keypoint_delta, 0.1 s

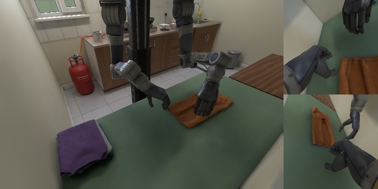R 73 446 491, 5 100 0, 100 -5 -1, 43, tips 15 18 125, 21 76 126, 4 75 125, -12 76 121, -27 78 109. L 265 437 451, -2 100 -3, 53 3 85, 46, tips 15 -17 124, 21 -78 126, 4 -79 125, -13 -80 122, -28 -82 109. Base. Camera 1354, -1 61 79, 100 2 0

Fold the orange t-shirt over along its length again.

R517507514496499492504499512t500500500i500500500m500500500r500500500l500499500 L491507497510499500490500503t500501500i500500500m500501500r500502500l500502500 B500500500
